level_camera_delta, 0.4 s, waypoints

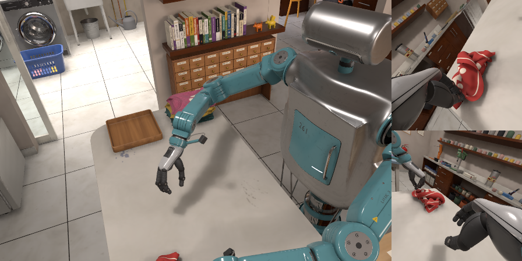R -127 777 703, 12 93 -35, -76 -14 -63, 39, tips 15 20 125, 22 74 125, 4 74 125. L -83 855 357, -3 100 -2, 99 2 -14, 0, tips 13 -49 122, 22 -46 124, 5 -52 126. Base. Camera 899, -4 61 79, 100 7 0

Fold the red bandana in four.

R500500500500500500499t500500500i500500500m500500500 L501449512501495506500t505477488i497516491m500511494 B500500500
